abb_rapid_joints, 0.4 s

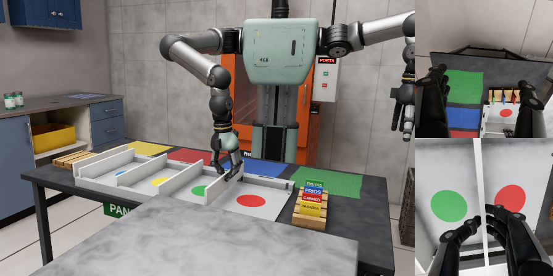R joints 85 27 -107 85 -65 1 70, 562 -124 79, 1 10 -99, 21 97 10, 1, tips 0 -11 145, 23 8 146, 0 8 147, -23 7 146. L joints 127 66 -132 110 -77 11 -62, 466 409 238, 1 -1 -100, 98 -20 1, 126, tips 0 76 145, 23 -74 147, 0 -74 147, -23 -74 147. Torso joints 814. Base. Camera 1557 53 460, -94 -23 -25, -24 97 1
T_ROB_R: MoveAbsJ [85.5,27.0,-107.4,84.6,-64.9,0.6,69.7], vmax, fine, tool0;
T_ROB_R: g_MoveTo 1.4;
T_ROB_R: Set_thumb [0.0,-11.4,144.5];
T_ROB_R: Set_index [23.0,8.1,146.4];
T_ROB_R: Set_middle [0.0,7.7,146.8];
T_ROB_R: Set_ring [-23.0,7.4,146.1];
T_ROB_L: MoveAbsJ [126.8,65.8,-132.1,110.0,-77.2,10.6,-61.7], vmax, fine, tool0;
T_ROB_L: g_MoveTo 126.1;
T_ROB_L: Set_thumb [0.0,75.7,144.9];
T_ROB_L: Set_index [23.0,-74.1,146.5];
T_ROB_L: Set_middle [0.0,-74.1,146.5];
T_ROB_L: Set_ring [-23.0,-74.1,146.5];
Set_torso [813.8];
Set_base [0.0,0.0,0.0];

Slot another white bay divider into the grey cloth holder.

T_ROB_R: MoveAbsJ [85.0,26.8,-107.5,84.2,-64.5,0.3,69.4], vmax, fine, tool0;
T_ROB_R: g_MoveTo 0.0;
T_ROB_R: Set_thumb [0.0,19.7,125.5];
T_ROB_R: Set_index [23.0,-9.6,137.7];
T_ROB_R: Set_middle [0.0,-10.9,137.3];
T_ROB_R: Set_ring [-23.0,-10.4,136.4];
Set_base [0.0,0.1,0.0];
